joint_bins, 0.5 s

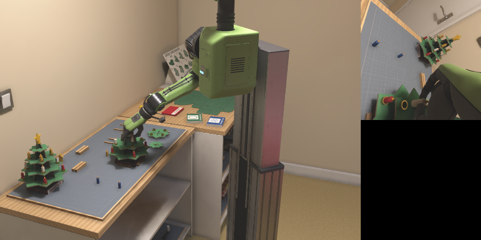R joints -35 46 123 -52 22, 334 -369 156, 7 -40 -91, 99 15 1, 2, tips 18 34 106, 19 57 108, 6 45 65, -11 42 57. Torso joints 880. Base. Camera 731 1298 949, -33 -86 -38, -93 37 -1

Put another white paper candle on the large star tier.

132 118 120 131 123 0 128 128 128 128 128 128 128 128 128 128 128 128 128 128 128 128
